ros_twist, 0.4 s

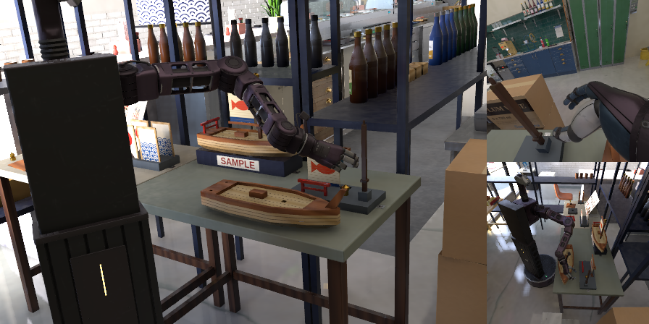R -198 -689 179, 26 -76 -59, -95 -31 -2, 43, tips 13 12 104, 20 67 105, 5 67 105, -8 34 55, -18 33 50. Base. Camera -1334 80 629, 88 -36 -30, -40 -91 -8

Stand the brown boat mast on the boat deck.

twist: {linear: {x: 0.040, y: -0.107, z: -0.051}, angular: {x: -0.34, y: -0.12, z: 0.41}}
gripper: {position: 0.042}
thumb: {thumb_x: 0.000, thumb_y: 0.000, thumb_z: 0.000}
index: {index_x: 0.000, index_y: 0.000, index_z: 0.000}
middle: {middle_x: 0.000, middle_y: 0.000, middle_z: 0.000}
ring: {ring_x: 0.000, ring_y: 0.000, ring_z: 0.000}
little: {little_x: 0.000, little_y: 0.000, little_z: 0.000}
cmd_vel: {linear: {x: 0.000, y: 0.000}, angular: {z: 0.000}}
